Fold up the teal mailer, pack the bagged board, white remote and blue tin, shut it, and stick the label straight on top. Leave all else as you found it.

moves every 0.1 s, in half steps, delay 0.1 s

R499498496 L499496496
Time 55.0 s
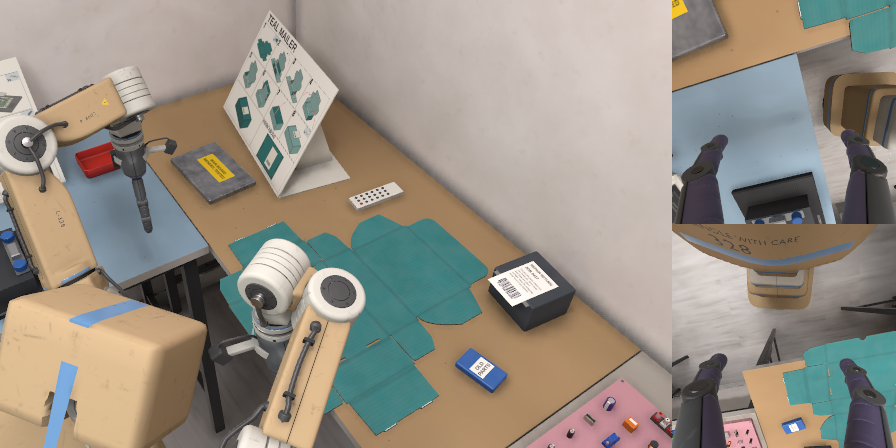C544 R485701377500600500465500594126t500426646i500574647e486658322 L407725501500600500535500406126t500575646i500426647e382656451

R499494496 L499492496
R497484497e489482499 L498482499e501488504
R497470497e487464498 L498470499e497474505
R496456495e490458501 L497456497e497460505
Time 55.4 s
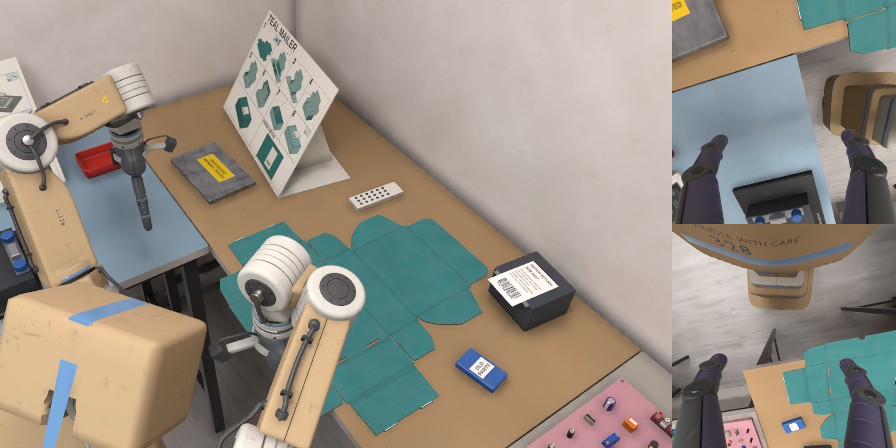C544 R485699377500600500465500594126t500426646i500574647e486656322 L407723501500600500535500406126t500575646i500426647e383655451

R499448496e498460501 L499446496e502454501
R499442496502500499500e498458499 L501440498e508450500
R499446496e493456498 L499446498e504454501
R499452496e489454499 L499454496e499458504
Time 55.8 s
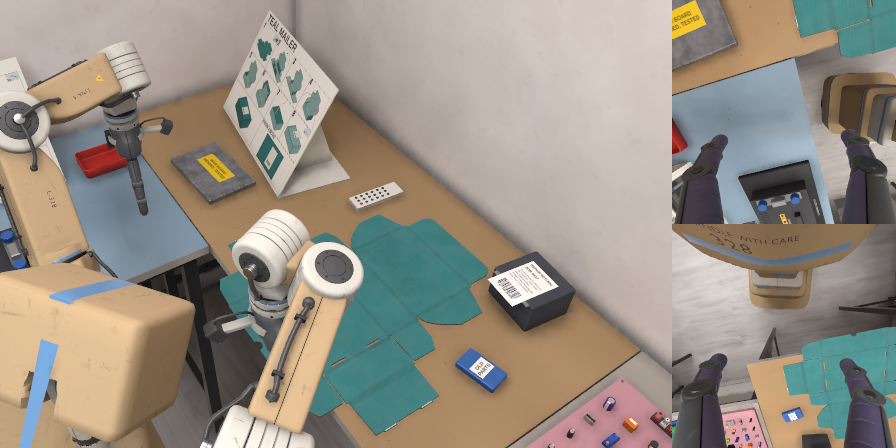C544 R485688377500600500465500594126t500426646i500574647e484646321 L407712501500600500535500406126t500575646i500426647e383645451

R497454497e492456500 L499454496e499458504
R497456497e492456500 L499454498e501458504
R499454498e492456500 L499452498e501456504
R501454498e492454500 L499452498e501456504
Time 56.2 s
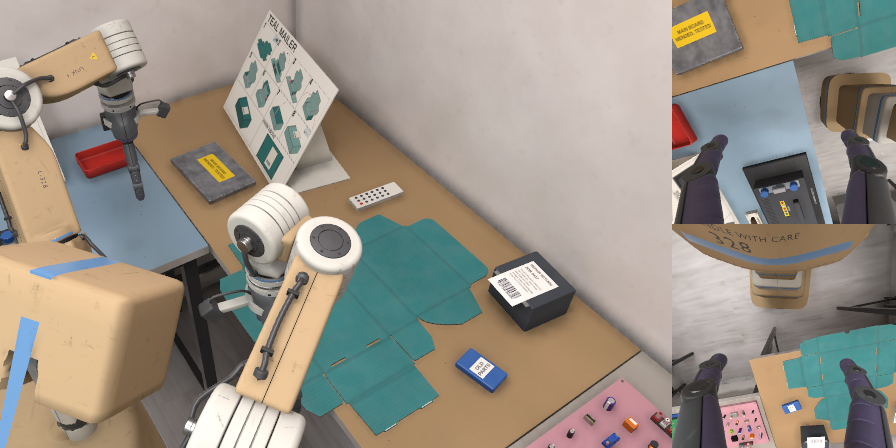C544 R485679377500600500465500594126t500426646i500574647e482636320 L407703501500600500535500406126t500575646i500426647e382636451

R499454496e492454500 L499450496e501456502
R499458496e494458502 L499456496e499460504
R499460496e494458502 L499458498e499462504
R499466496500500500500e492458502 L499466498e496464507
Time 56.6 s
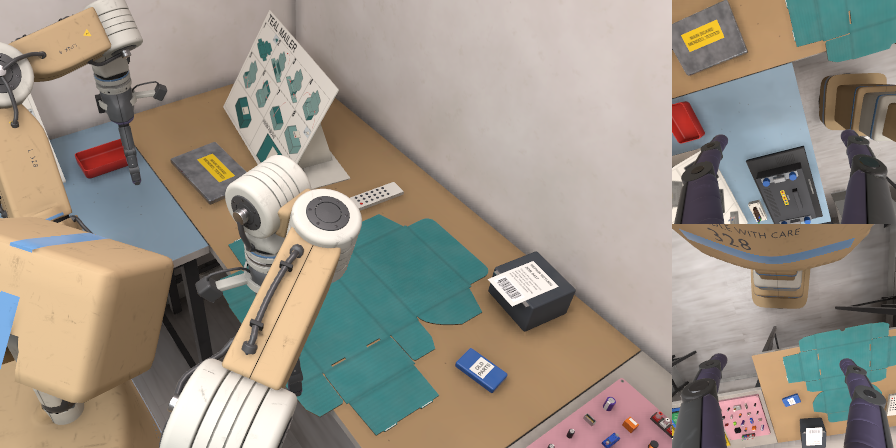C544 R485669377500600500465500594126t500426646i500574647e480624319 L407692501500600500535500406126t500575646i500426647e382624451

R499478496e493470504 L499476498e496474507
Re497488505
hold
hold
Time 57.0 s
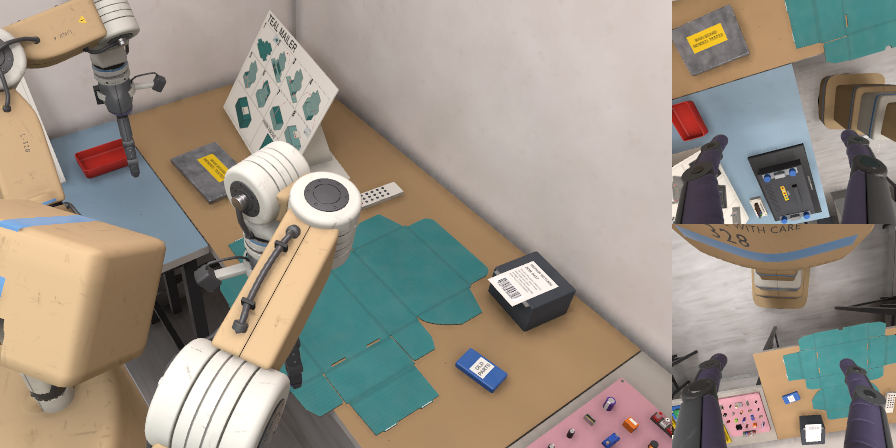C544 R485667377500600500465500594126t500426646i500574647e479619319 L407690501500600500535500406126t500575646i500426647e381621452

R499496496 L499496496
hold
hold
R499498496 L499500496499506498500
L499506496498514494500
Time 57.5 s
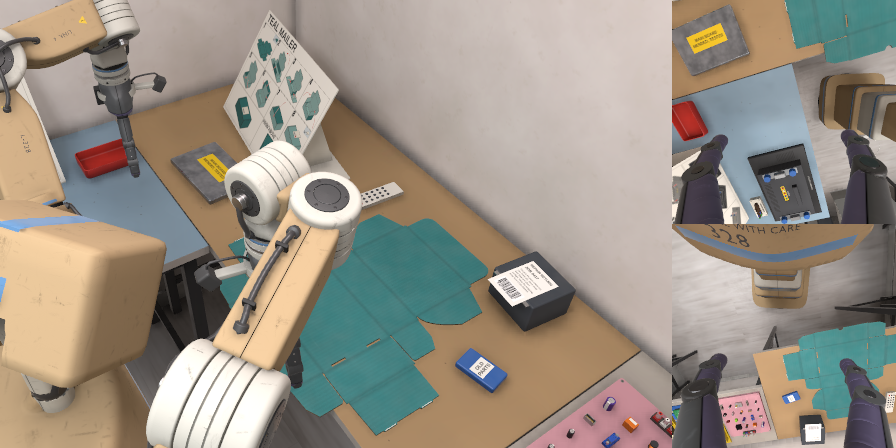C544 R485666377500600500465500594126t500426646i500574647e479620319 L407690501500600500534500406126t500575646i500426647e381621452

L501514496497526490500
L502522493496540487500
L506532492496552480500
L512538490497564476500e465540521
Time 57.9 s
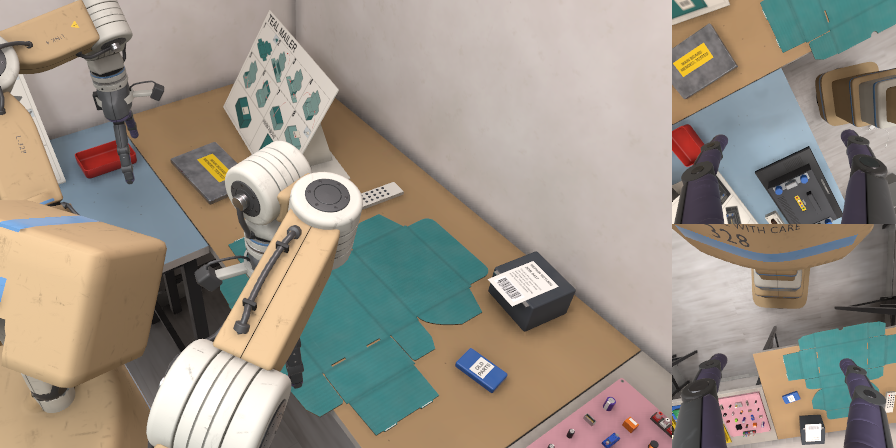C544 R485667377500600500465500594126t500426646i500574647e479620319 L408694500508600496512495401126t500575646i500426647e378623453

L521542487499574471500e464548526
L531546484502584466500e464554526
L540546480507590460500e468558526
L553548475511600455500e471566530
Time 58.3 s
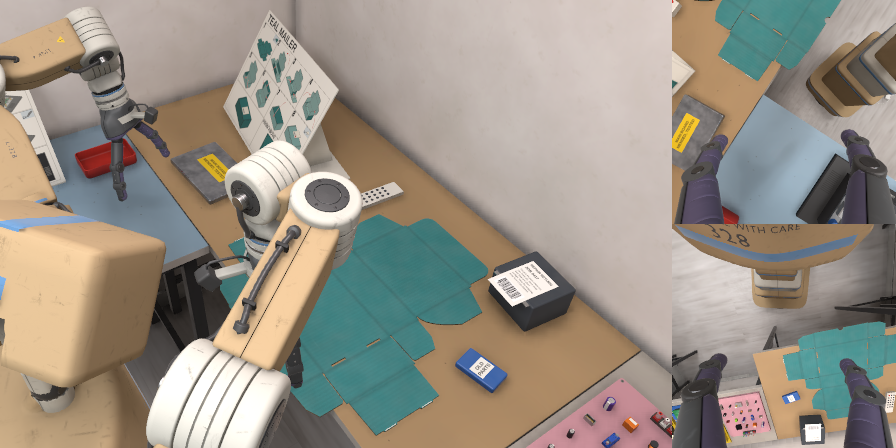C544 R485666377500600500465500594126t500426646i500574647e479620319 L413704498525596487457499410126t500575646i500426647e369633457

L562544471518602450500e478568530
L571538466525604444500e482570531
L580528461530604441500e491572532
L583518458534600439500e501566531
